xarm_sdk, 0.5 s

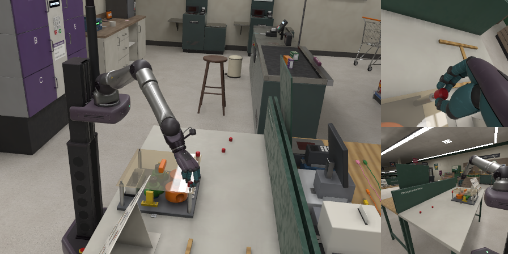R 586 -521 166, 0 1 -100, 77 -64 -1, 14, tips 14 32 124, 24 60 125, 6 62 125, -10 42 56, -22 42 51. Base. Camera 721 -1766 964, -10 91 -40, 99 13 4
arm.set_servo_cartesian([585.9, -520.8, 165.6, -179.6, -0.1, 50.5])
arm.set_gripper_position(128)
arm.move_thumb(14.3, 31.9, 124.3)
arm.move_index(23.7, 60.4, 125.0)
arm.move_middle(6.2, 62.4, 125.2)
arm.move_ring(-10.0, 42.5, 56.1)
arm.move_little(-21.9, 42.4, 50.9)
base.move(0.0, 0.0, 0.0)

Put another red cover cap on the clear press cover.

arm.set_servo_cartesian([586.6, -521.5, 162.9, -180.1, 0.0, 50.3])
arm.set_gripper_position(0)
arm.move_thumb(15.2, 44.0, 121.1)
arm.move_index(22.7, 54.8, 123.2)
arm.move_middle(5.6, 56.4, 122.4)
arm.move_ring(-10.4, 42.0, 56.7)
arm.move_little(-21.6, 42.4, 50.8)
base.move(0.1, -0.1, 0.0)
